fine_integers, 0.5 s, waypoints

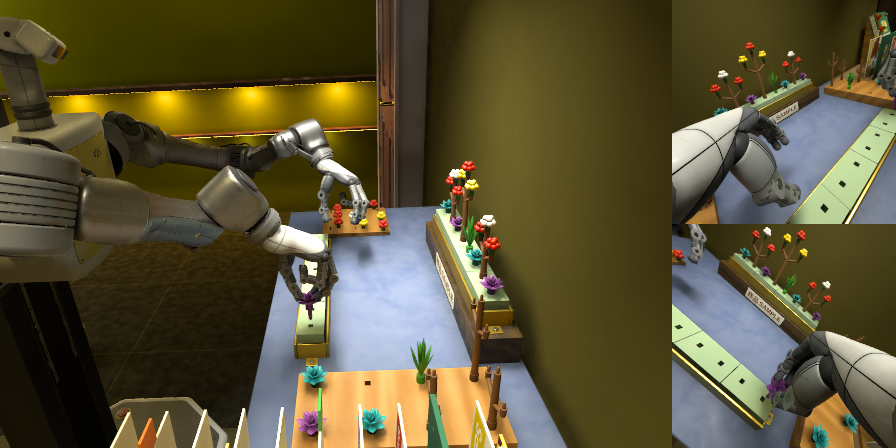R 570 -184 113, 1 0 -100, 99 13 1, 16, tips 16 33 135, 26 63 136, 7 67 136, -11 46 64. L 630 141 112, -9 -41 -91, -92 39 -9, 62, tips 12 -12 134, 25 -89 136, 7 -90 135, -11 -44 71. Base. Camera 640 -918 586, -2 91 -42, 100 0 -5
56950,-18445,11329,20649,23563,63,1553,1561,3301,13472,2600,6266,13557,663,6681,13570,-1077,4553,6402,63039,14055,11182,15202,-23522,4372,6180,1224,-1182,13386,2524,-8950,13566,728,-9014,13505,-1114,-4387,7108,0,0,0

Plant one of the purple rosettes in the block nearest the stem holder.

56937,-18505,11091,20664,23582,59,103,1655,3957,13265,2568,5994,13475,637,6304,13431,-1075,4555,6394,63021,14051,11165,15199,-23516,4377,6191,1257,-1187,13390,2521,-8945,13569,727,-9018,13500,-1117,-4406,7084,-9,14,5
